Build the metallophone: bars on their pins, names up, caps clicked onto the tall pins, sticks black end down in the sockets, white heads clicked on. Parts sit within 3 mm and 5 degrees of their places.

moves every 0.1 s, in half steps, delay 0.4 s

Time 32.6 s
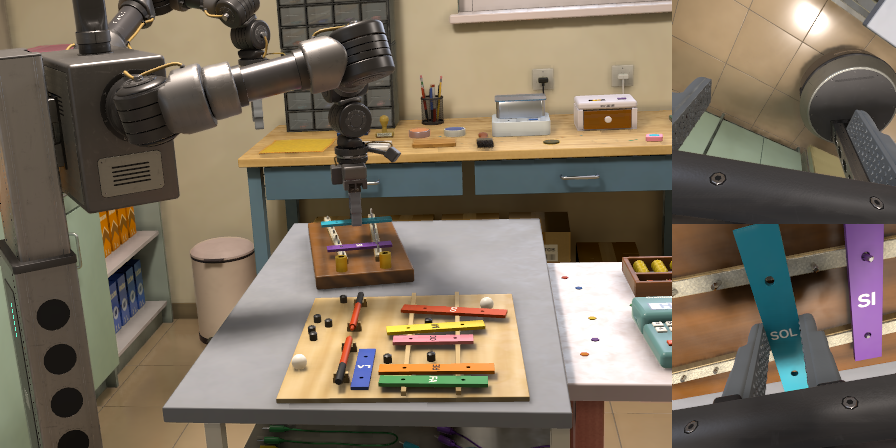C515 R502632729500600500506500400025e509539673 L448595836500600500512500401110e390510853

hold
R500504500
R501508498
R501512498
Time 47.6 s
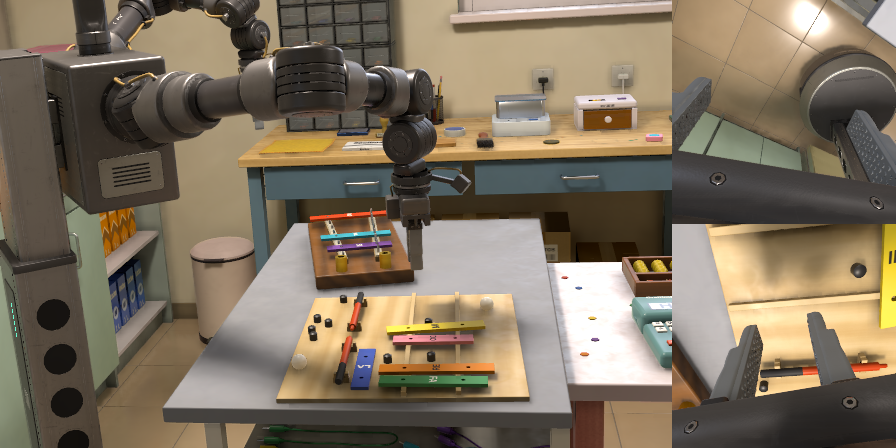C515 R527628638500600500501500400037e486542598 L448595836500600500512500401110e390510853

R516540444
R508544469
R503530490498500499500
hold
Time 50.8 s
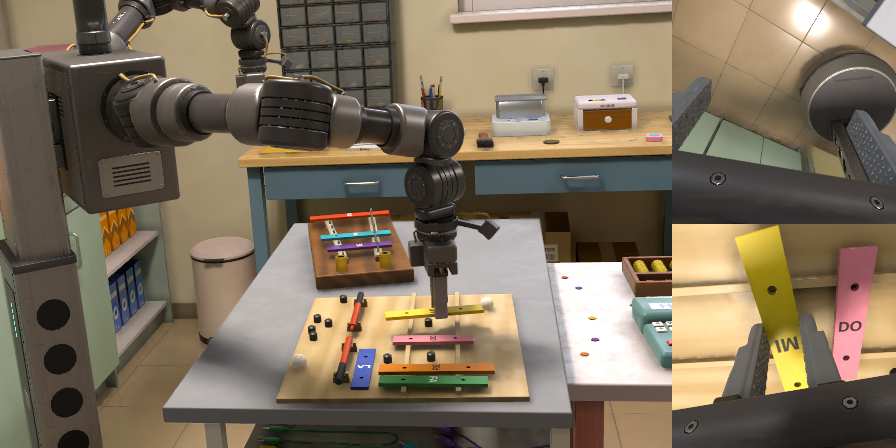C515 R532638619500600500509500400025e481551592 L448595836500600500512500401110e390510853

R483494558500460500500
R485494558499460502500
R485494558499460502500e521480526
R485494558500460500500
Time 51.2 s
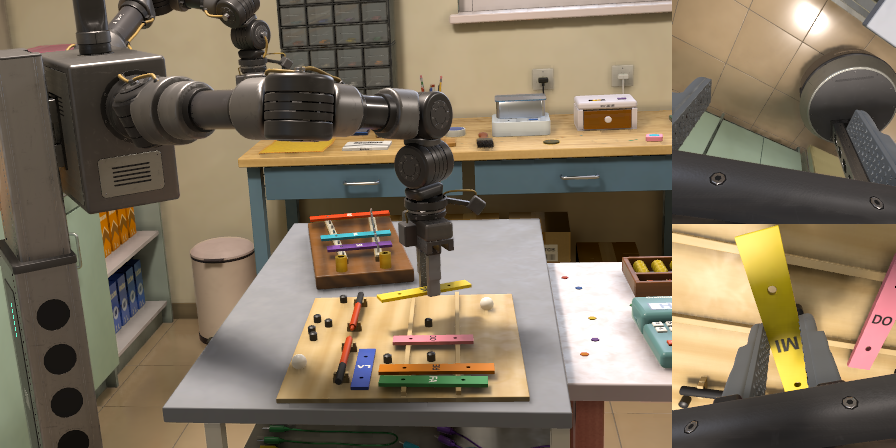C515 R530635628500600500531500405025e483549594 L448595836500600500512500401110e390510853

R485494558502462501500
R483494558502462501500
R483494558500462500500
R486494556500460500500
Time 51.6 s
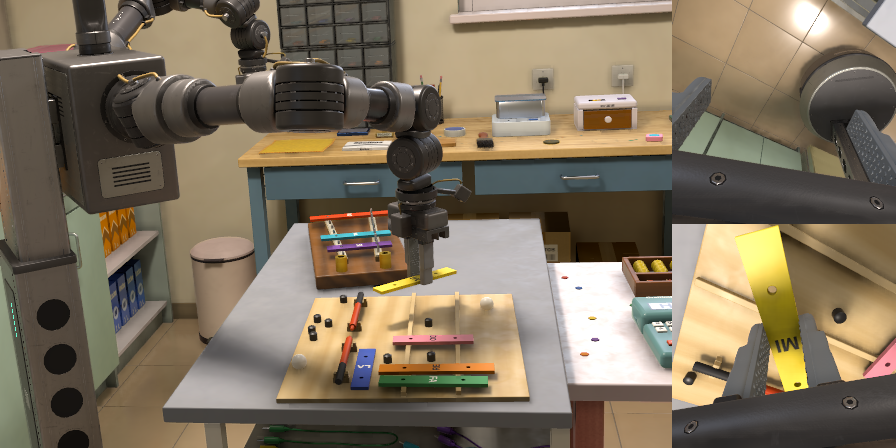C515 R527634640500600499556500417025e487547598 L448595836500600500512500401110e390510853

R485494558500460500500
R485494558500462500500
R483494558500462500500
R484494556500460500500
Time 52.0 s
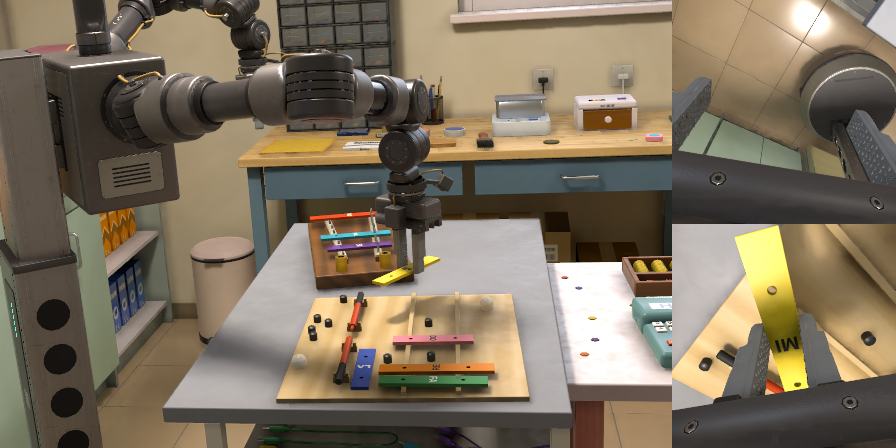C515 R523632653500600500578500438025e492543606 L448595836500600500512500401110e390510853

R484496556502460501500
R485494558502460501500e521482545
R485494558500462500500
R485494558500462500500
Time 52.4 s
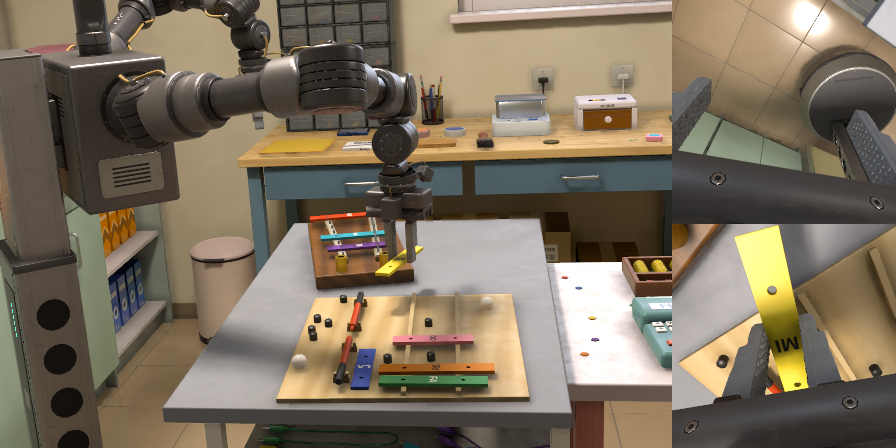C515 R520631664500600499592499461025e497541613 L448595836500600500512500401110e390510853

R483496558499462502500
R485494558500460500500
R485494558500460500500
R484494556500462500500
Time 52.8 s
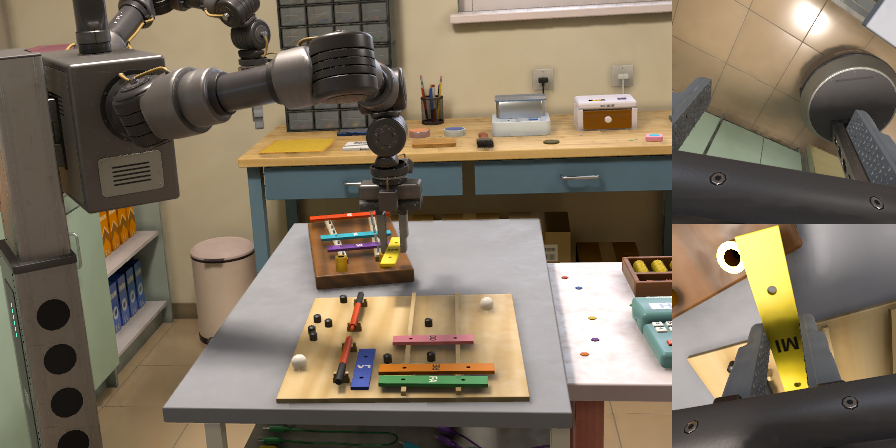C515 R518630674500600500599500484025e500539620 L448595836500600500512500401110e390510853

R484494556500462500500
R483494558502460501500
R485494558502460501500
R485494558500460500500e508484559
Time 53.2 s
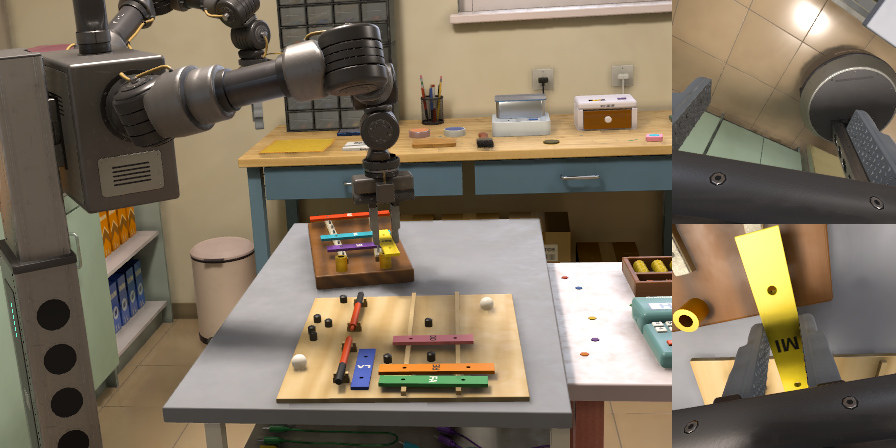C515 R515630686500600500599500511025e504537630 L448595836500600500512500401110e390510853

R485494558500462500500
R485494558500462500500
R483494558500462500500
R484494556500460500500
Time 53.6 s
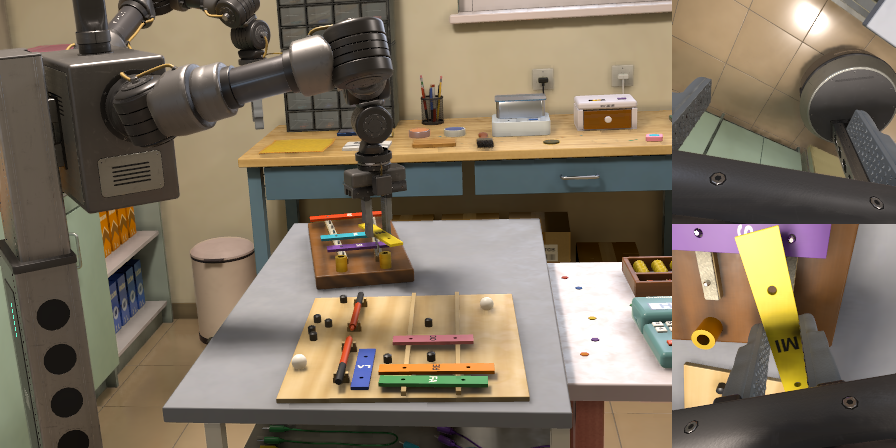C515 R512629697500600500593500537025e506536640 L448595836500600500512500401110e390510853

R486494556500460500500
R485494558500460500500
R483494560500462500500
R483494558500462500500
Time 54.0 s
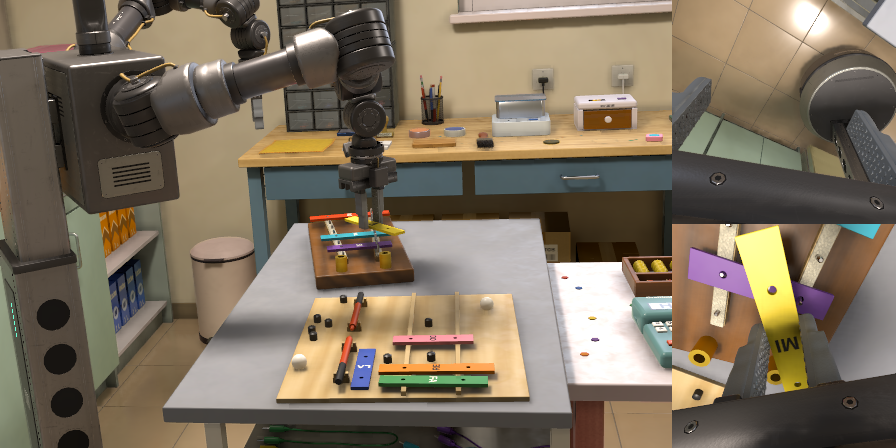C515 R509627710500600500577500563025e508533655 L448595836500600500512500401110e390510853

R486494556500462500500
R486494556500460500500
R486494556500460500500
R483494558500460500500e487488559
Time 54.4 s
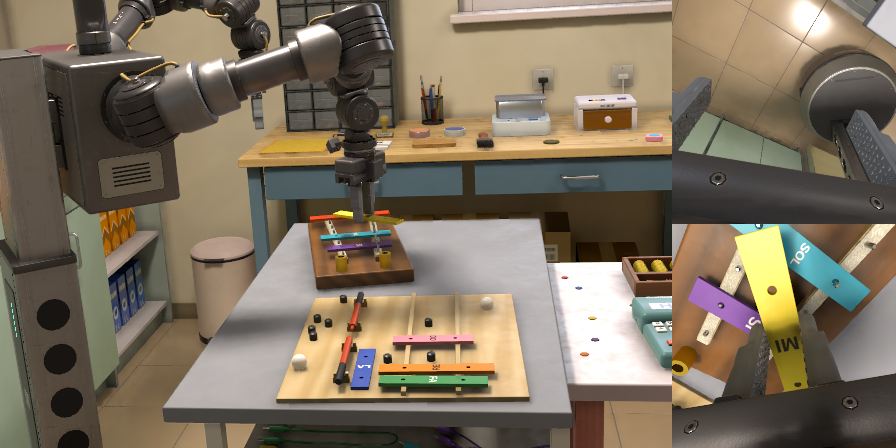C515 R506627720500600500560500580025e508532664 L448595836500600500512500401110e390510853

R483494558502462501500e485488558
R483496558502462501500
R486500554501464498500
R488508551501466498500
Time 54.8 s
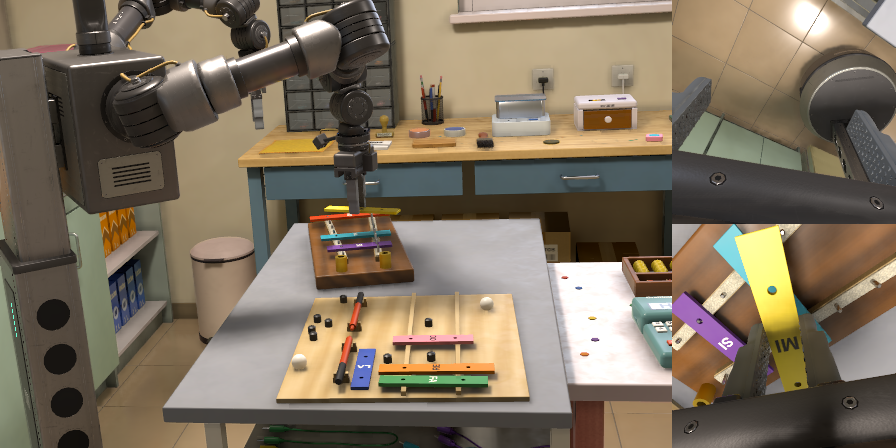C515 R503626732500600500536500593025e506531675 L448595836500600500512500401110e390510853

R488518544500468500500
R490530539500472500500
R492540525500482500500
R496540513500492500500
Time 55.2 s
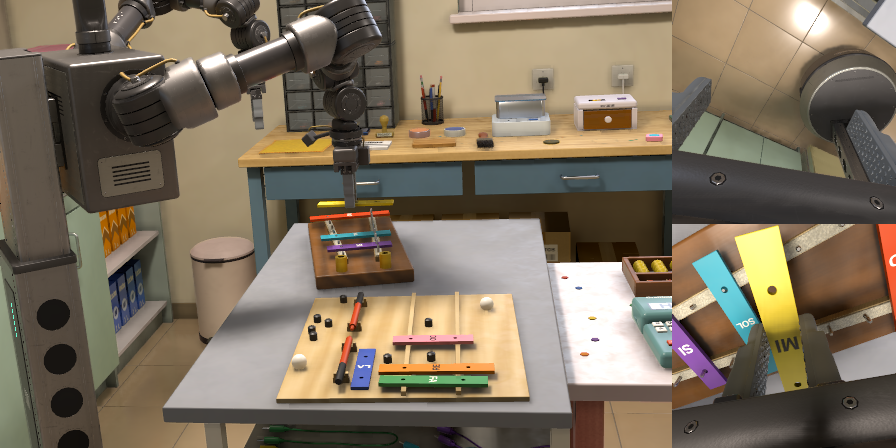C515 R500625743500600500511500599025e504529686 L448595836500600500512500401110e390510853

R499526504
hold
hold
hold
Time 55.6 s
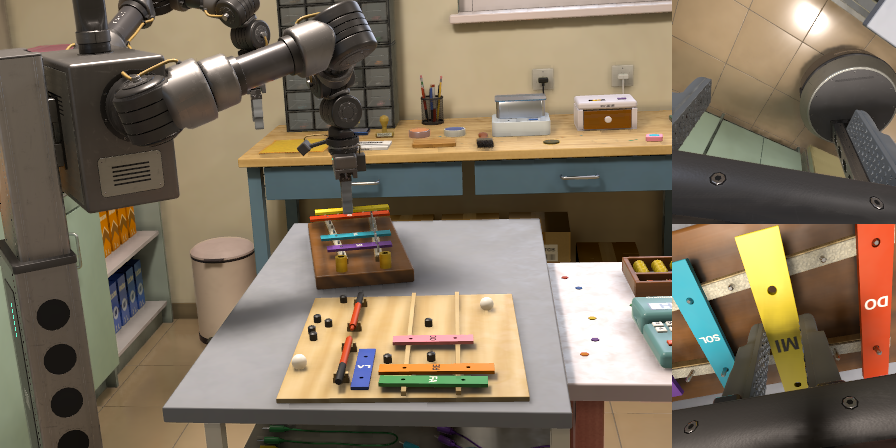C515 R498632750500600500495500600025e502532695 L448595836500600500512500401110e390510853

R500500500
R500500500500498500500
R500504500
R500506500
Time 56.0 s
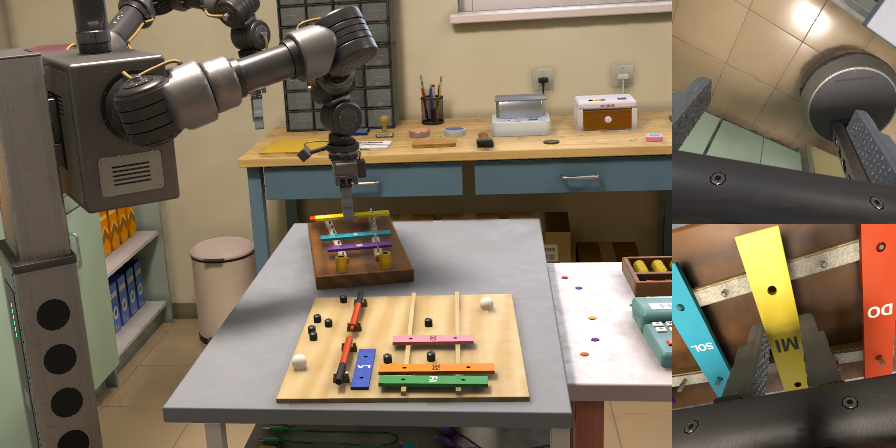C515 R498634750500600500495500600025e502535696 L448595836500600500512500401110e390510853

R500510500
R500514500
R500516500
R500518500
R500522500
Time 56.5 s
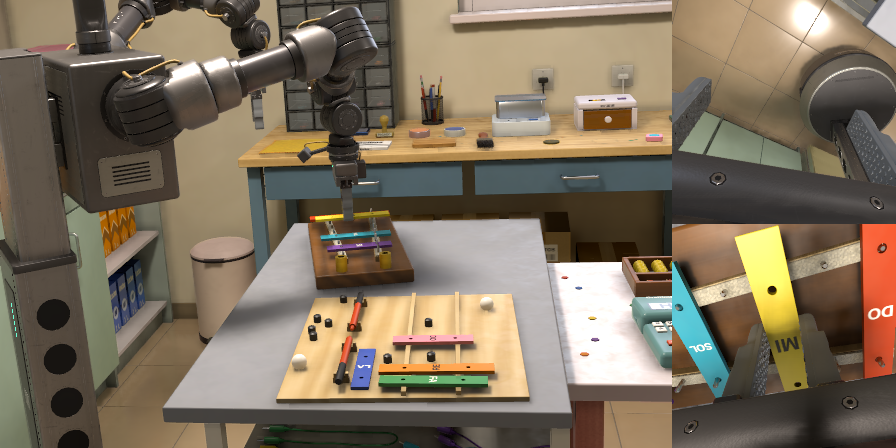C515 R498635750500600500494500600025e502536696 L448595836500600500512500401110e390510853

R502516501
R500508500
hold
hold
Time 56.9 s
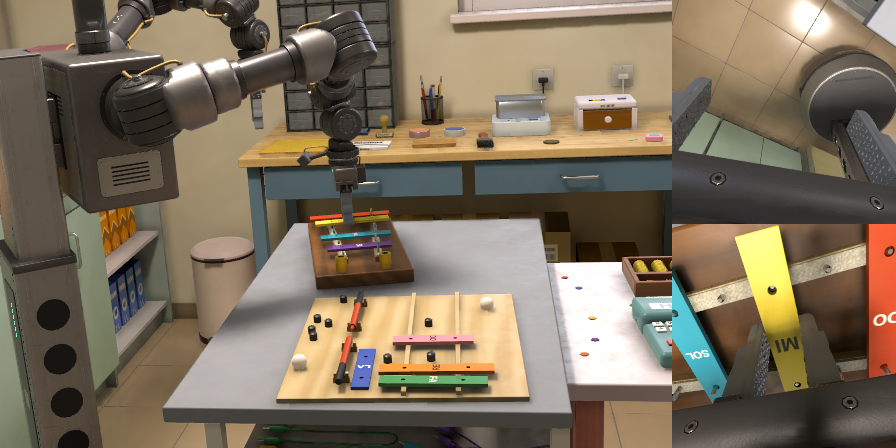C515 R498638750500600500494500600025e502538697 L447595836500600500512500401110e390510853

hold
R500502500500500500510
R500502500500500500504
hold
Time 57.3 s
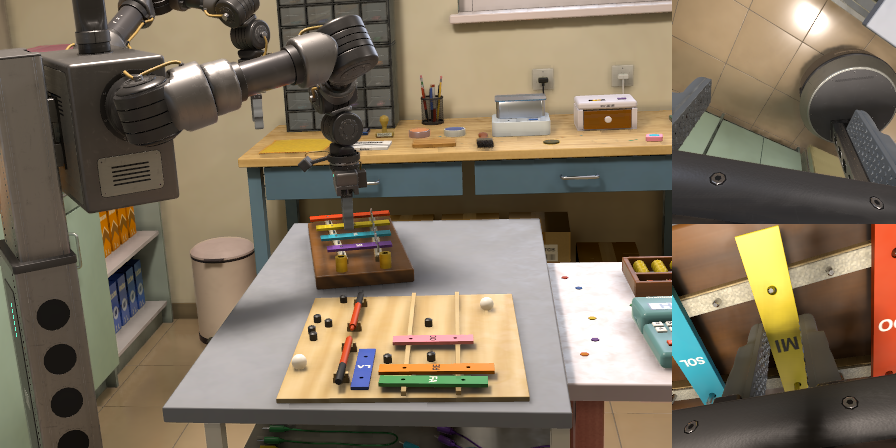C515 R498639750500600500494500600025e502539697 L448595836500600500512500401110e390510853

hold
hold
hold
hold
hold
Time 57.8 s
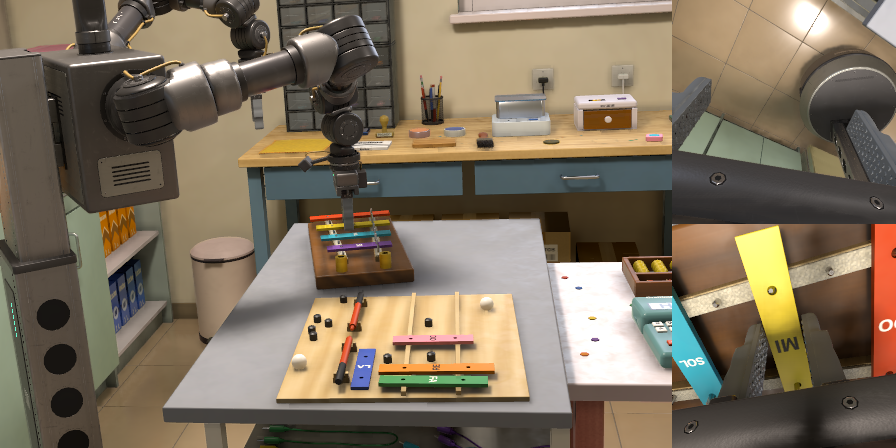C515 R498640750500600500494500600029e502539697 L448595836500600500512500401110e390510853

R500496500 L500496500
R500486500e499484502 L500486500e500488500
R500472500e499470502 L500470500e500472500
R500456500e499456502 L499456497e500458500
R499444497e498448499 L499446497e499450497
R499444497e499446497 L501444498e499450497
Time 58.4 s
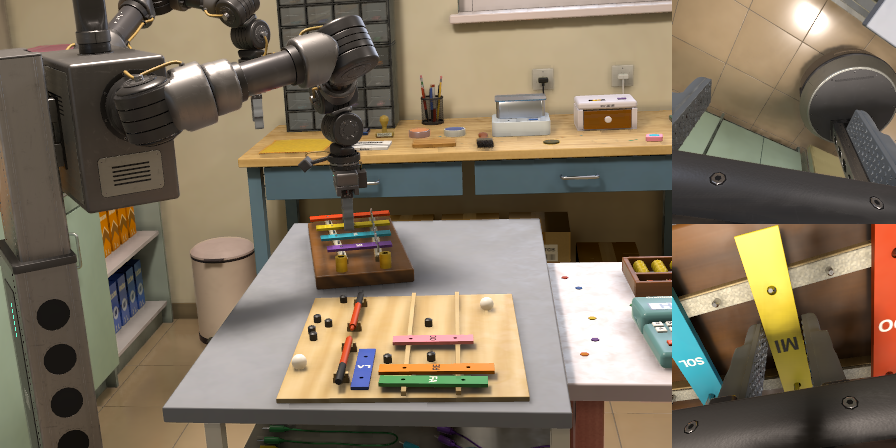C515 R498639750500600500494500600029e502538697 L448594836500600500512500401110e390509853

R500452500e500454500 L500450500e500454500
R502454501e500454500 L500452500e500454500
R502454501e500456500 L500456500e500454500
R500456500e500456500 L500458500e500456500
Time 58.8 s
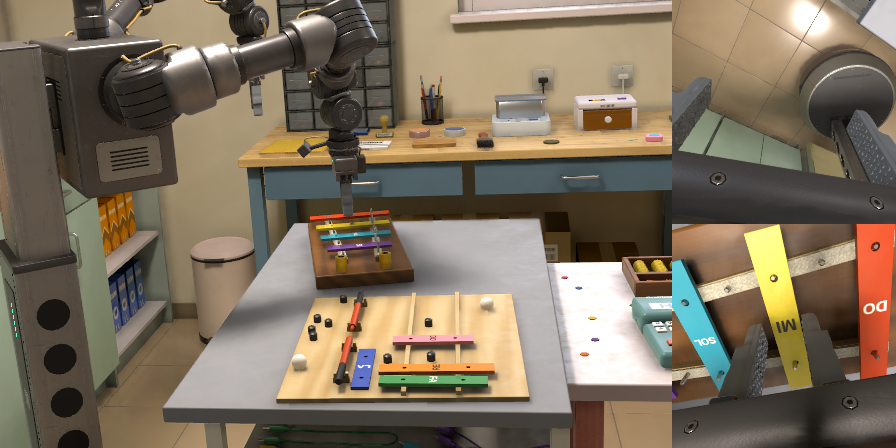C515 R498629750500600500494500600029e502528697 L448584836500600500512500401110e390500853

R498458499e499458502 L498458499e500458500
R498458499e499458502 L498458499e500458500
R500456500e500456500 L500456500e500456500
R500460500e499460502 L500462500e502458501
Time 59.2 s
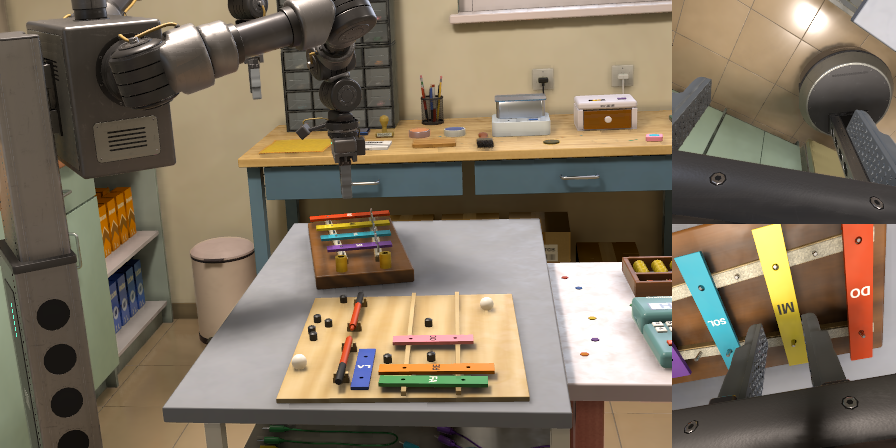C515 R499621750500600500494500600029e502521697 L448576836500600500512500401110e390493853

R500472500e501468503 L500472500e503466503
hold
hold
hold
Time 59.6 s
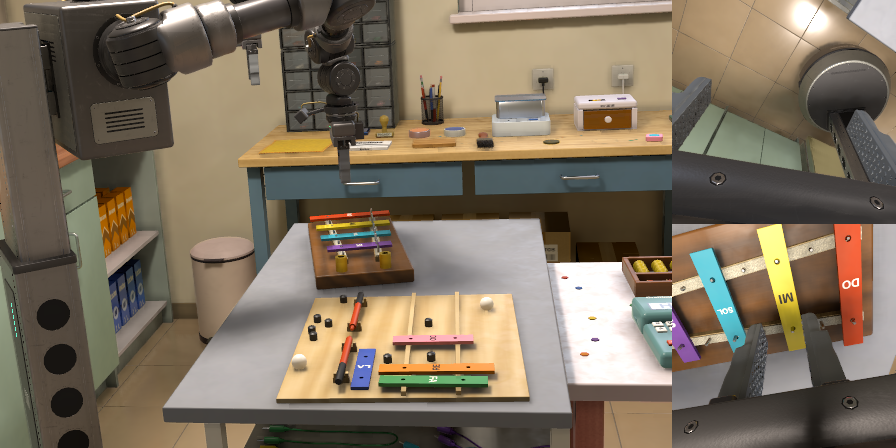C515 R498612750500600500494500600029e502513697 L448567836500600500512500401110e390484853

hold
hold
R501498496500502500508
R502500488500506500500 L501498498
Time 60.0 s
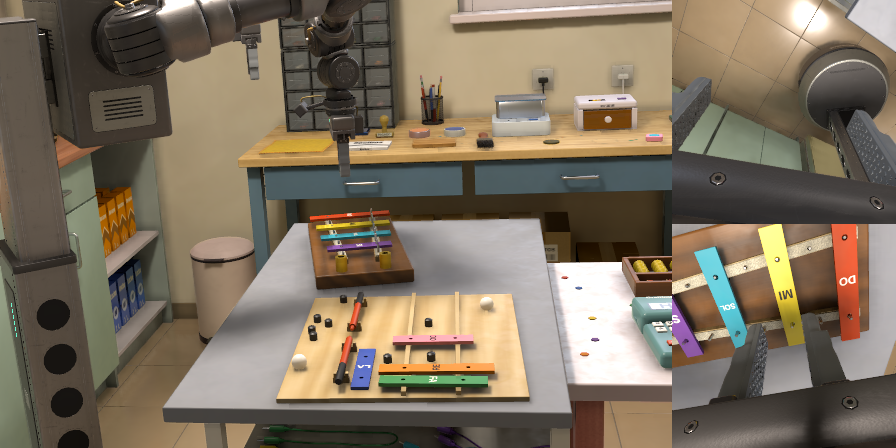C515 R498610750500600500494500600029e502509697 L448565836500600500512500401110e390480853

R505502478500514500500
R508506463500524500500
R510508449500534500500
R512510439500538500500
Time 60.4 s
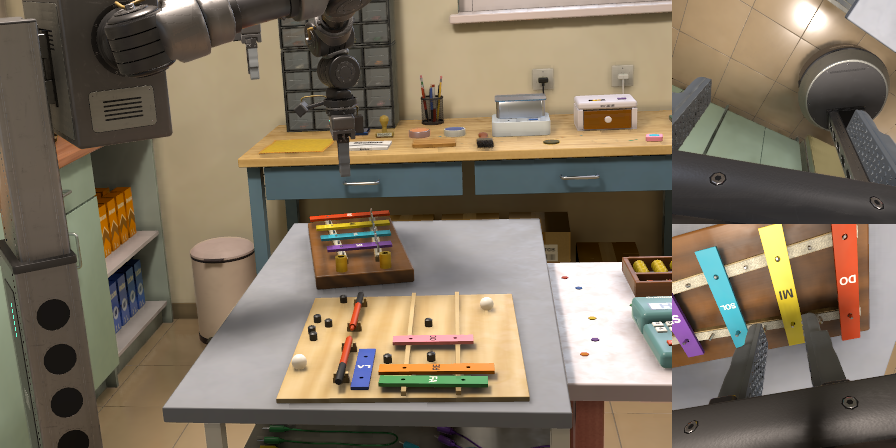C515 R499610749500600500496500600037e503509696 L447565836500600500512500401110e390480853

R512510439500540500500
R513508439500538500500
R513508441500538500500
R513508439500538500500
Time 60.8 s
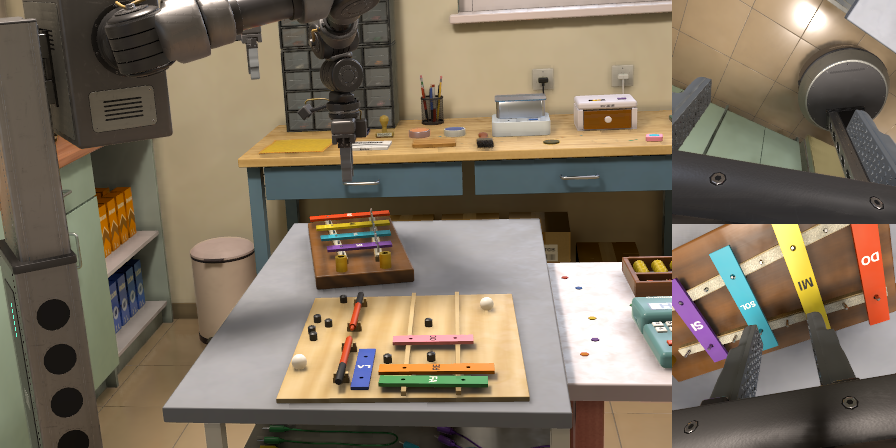C515 R500611742500600500513500599037e505510691 L448565836500600500512500401110e390480853

R512510439500540500500
R512510439498540499500
R512510439498540499500
R513510441500538500500
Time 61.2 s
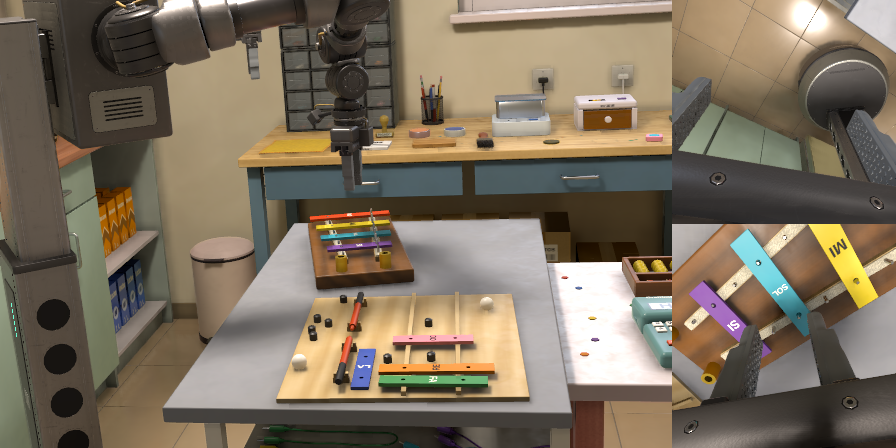C515 R503613730500600500538500592037e508512679 L448565836500600500512500401110e390480853

R513510441500538500500
R513508439500538500500
R512508439500538500500
R512510439500540500500
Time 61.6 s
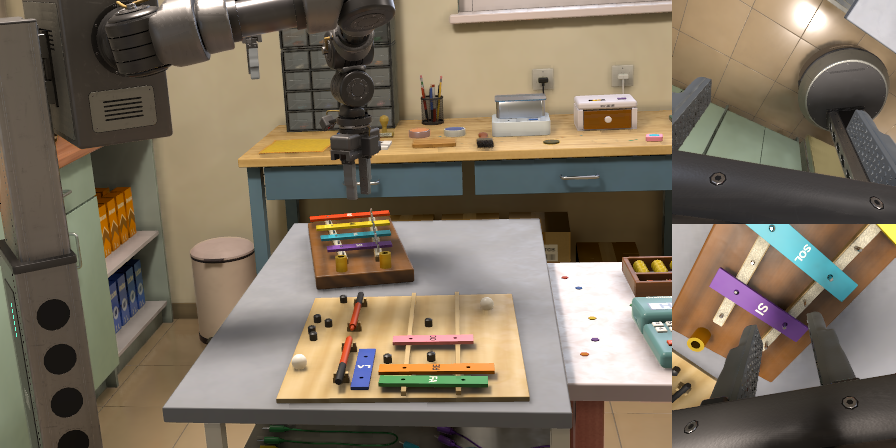C515 R505615716500600500565500576037e510515664 L448565836500600500512500401110e390480853

R513510439500540500500e495504446
R513510439500538500500
R511508440500538500500
R511510440500540500500
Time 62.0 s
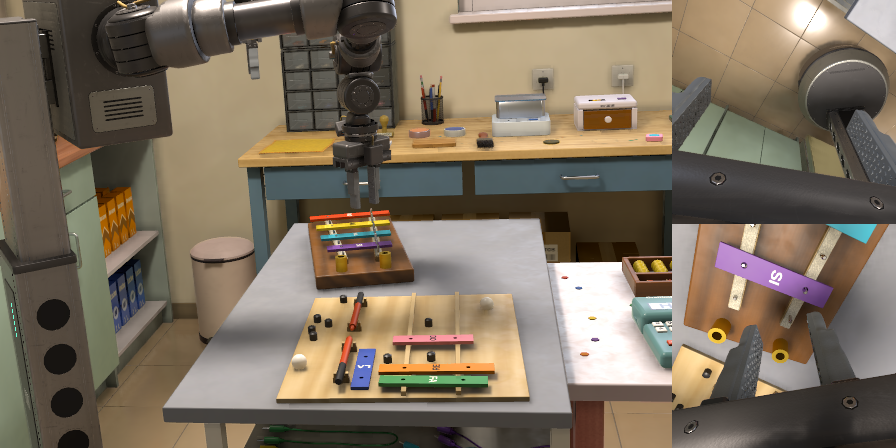C515 R507617706500600500580500559037e510516655 L448565836500600500512500401110e390480853

R513510439498540499500
R513510439498538499500
R512508439500538500500
R512510439500540500500
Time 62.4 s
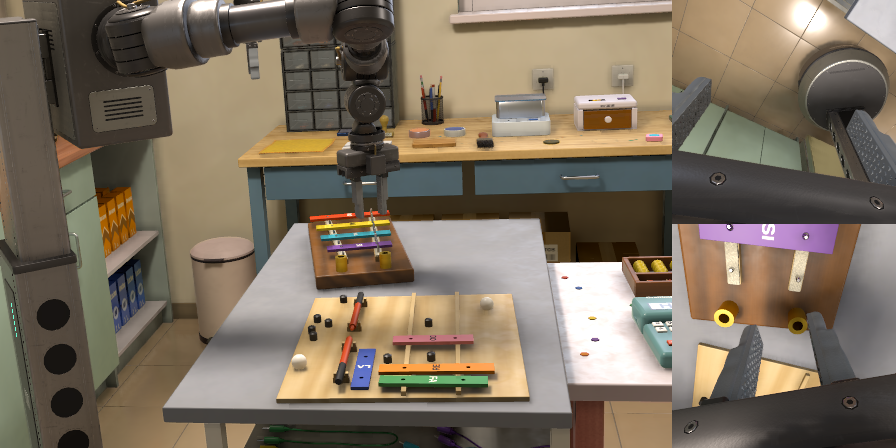C515 R510619692500600500595500532037e508518640 L448565836500600500512500401110e390480853

R512510439500540500500
R513510439500538500500
R513508439500538500500
R513508441500538500500
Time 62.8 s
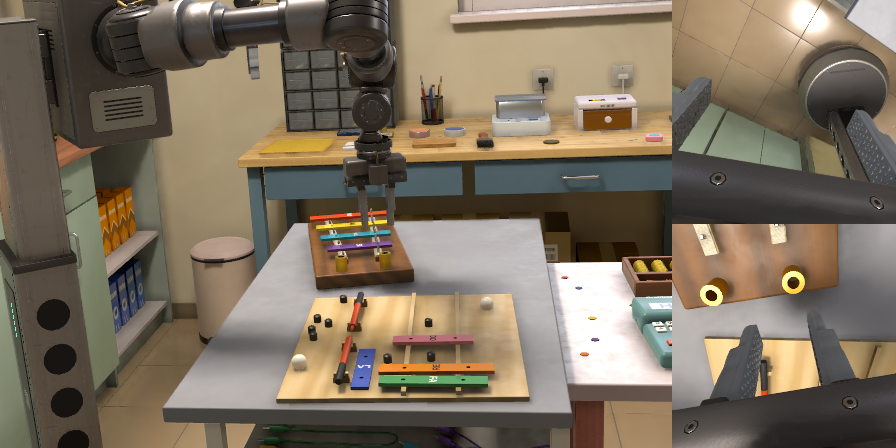C515 R512621682500600500600500509037e506520632 L448565836500600500512500401110e390480853

R511510440498538499500e476516450
R511510440498538499500e474520450
R512510439500540500500e472514451
R513508441500540500500
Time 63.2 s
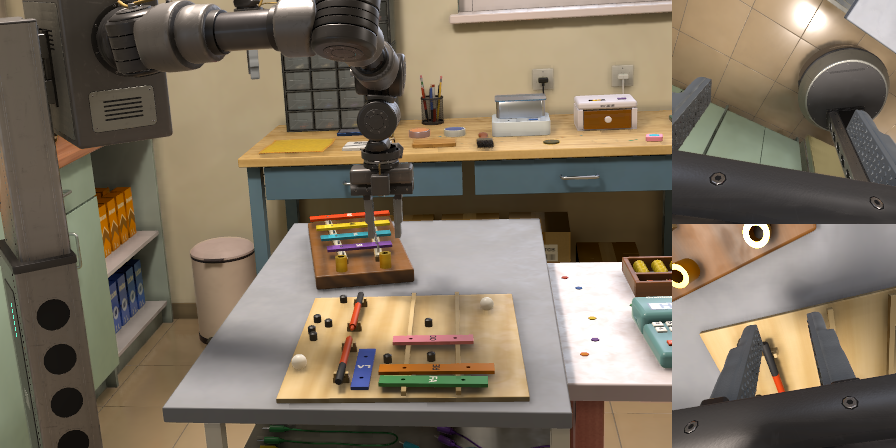C515 R515623668499600500598501479037e501523618 L448565836500600500512500401110e390480853

R513508439500540500500
R513510441500538500500
R513510441500538500500
R513510441498538499500
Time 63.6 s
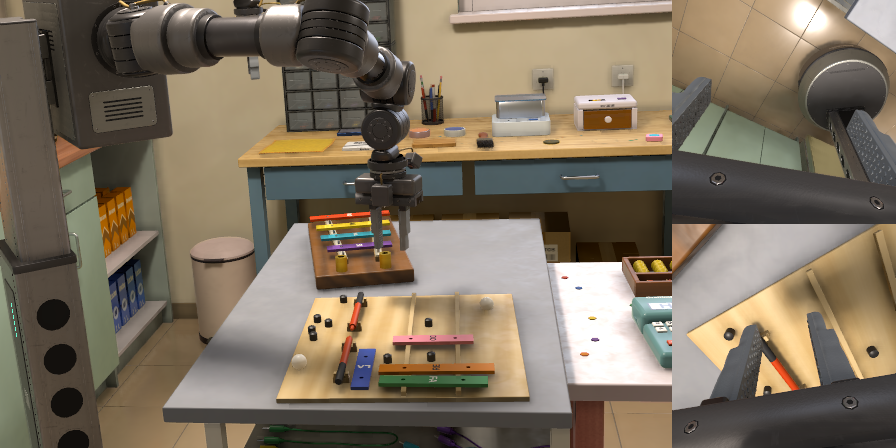C515 R517625658499600500590501457037e497525611 L448565836500600500512500401110e390480853

R512510439498540499500
R512510439500540500500
R511508440500538500500
R513508441500538500500
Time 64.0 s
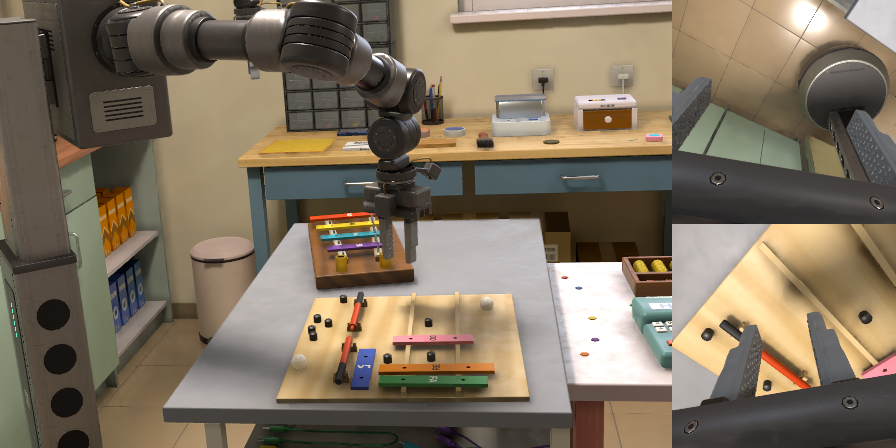C515 R520627645499600500573500432037e490527602 L448565836500600500512500401110e390480853

R513510441500538500500
R513510441500540500500
R512510439498540499500
R512508439498538499500
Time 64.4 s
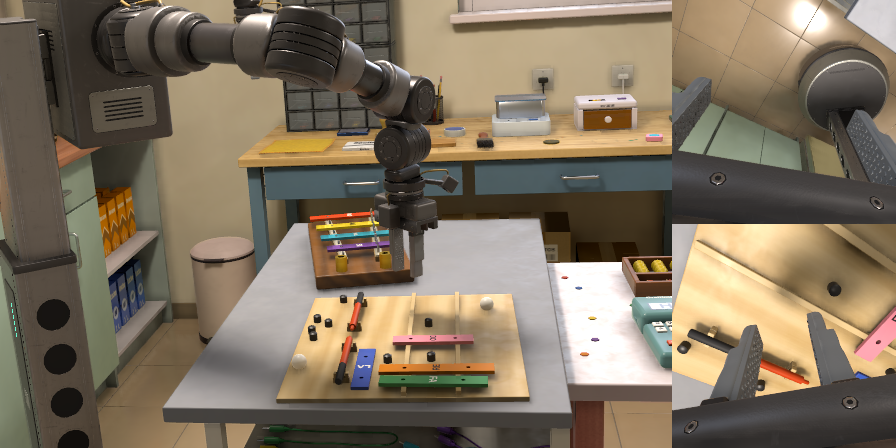C515 R522629632499600500552501415037e485528596 L448565836500600500512500401110e390480853

R512510439500538500500
R513510441500538500500
R512510443501538498500
R512512445498536499500e491500495
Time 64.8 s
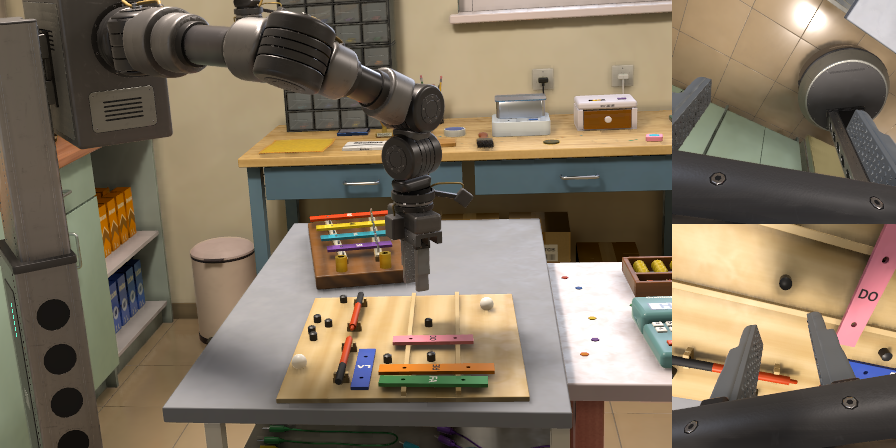C515 R525631620499600500528500404037e482530593 L448565836500600500512500401110e390480853

R509516446498534499500e501500498
R509522461500526500500
R505526472500518500500
R504518487
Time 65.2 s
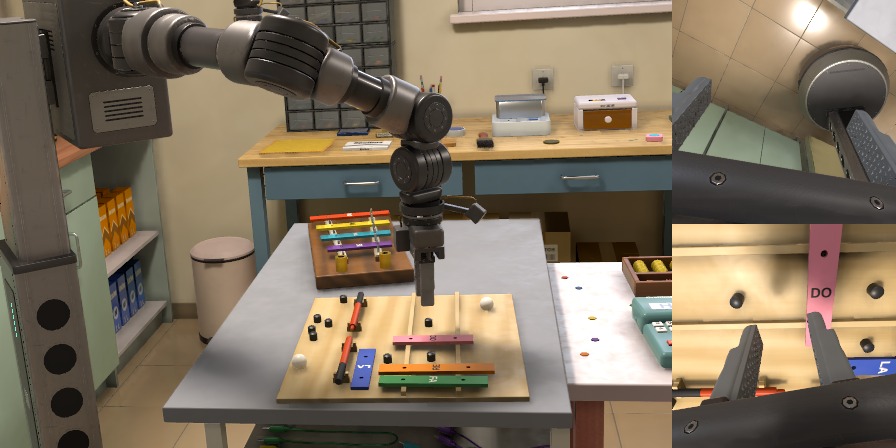C515 R527633610499600501505501400037e480531591 L448565836500600500512500401110e390480853

hold
hold
hold
hold
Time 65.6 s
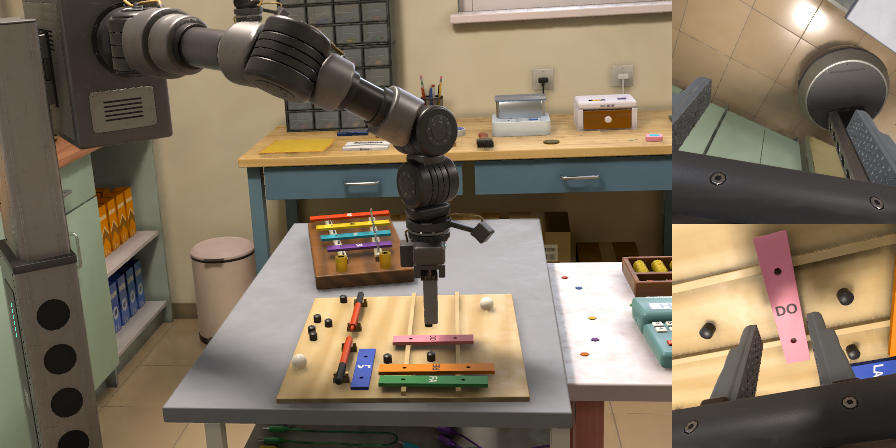C515 R528637603499600500488500401037e480531591 L448565836500600500512500401110e390480853

R498510499500502500500
R498524499
R498534499
R499536502501500498500
R500532500
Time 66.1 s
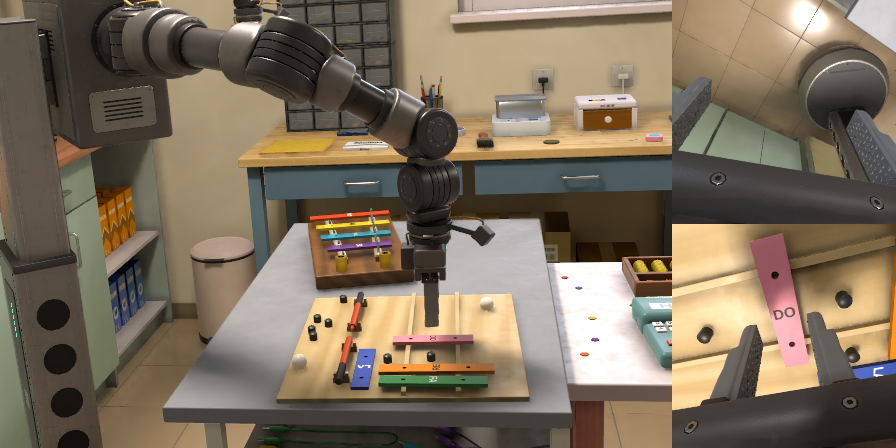C515 R528638603499600500487500401037e481532592 L448565836500600500512500401110e390480853

R500524500
R500512500
hold
hold
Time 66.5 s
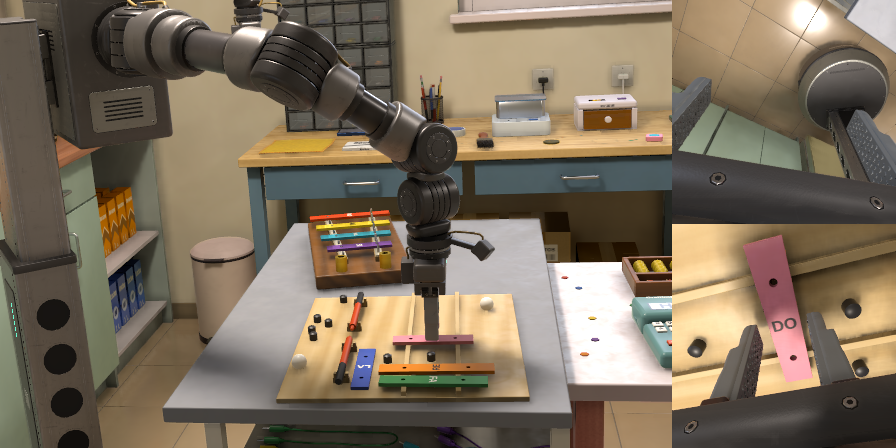C515 R528644603499600501487500401037e482534593 L448565836500600500512500401110e390480853

R500500500498500499484
hold
R500500500500500500500
hold
hold
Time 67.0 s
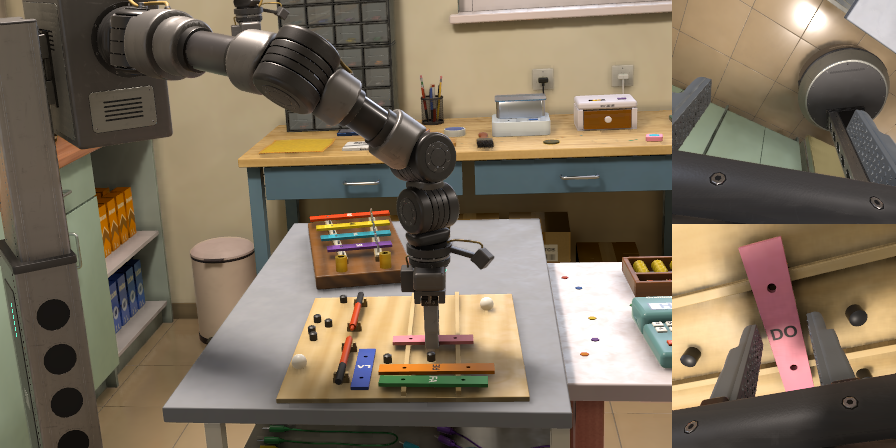C515 R528647603500600501487500401037e483535594 L448565836500600500512500401110e390480853

hold
R500500500500500500494
hold
hold
